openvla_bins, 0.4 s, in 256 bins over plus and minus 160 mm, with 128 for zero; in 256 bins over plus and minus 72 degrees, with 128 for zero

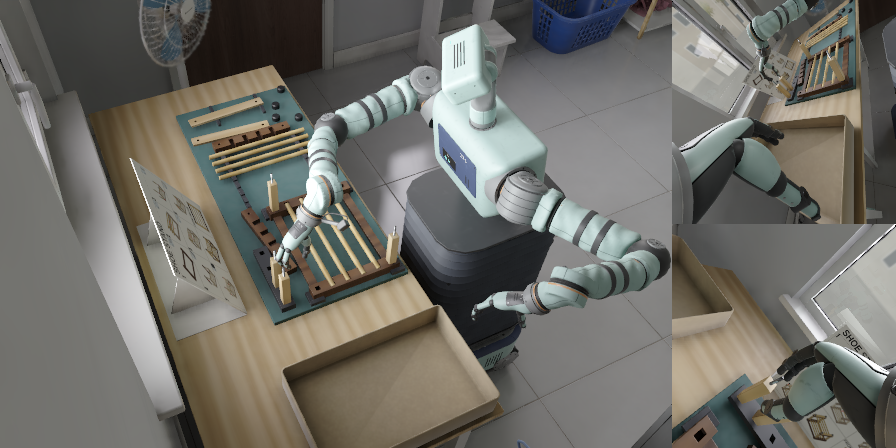R -98 87 1609, 0 64 76, -81 45 -38, 38, tips 13 14 105, 18 64 105, 4 65 106. L 353 205 1414, -2 64 77, 96 21 -16, 81, tips 13 10 103, 18 -89 104, 3 -90 105. Base. Camera 1489, 1 -64 -76

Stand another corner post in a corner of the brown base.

107 152 142 128 137 138 119 128 128 128 128 128 128 128 128 128 128 128 128 128 128 128 255 128 128 128 128 128 128 128 128 128 128 128 128
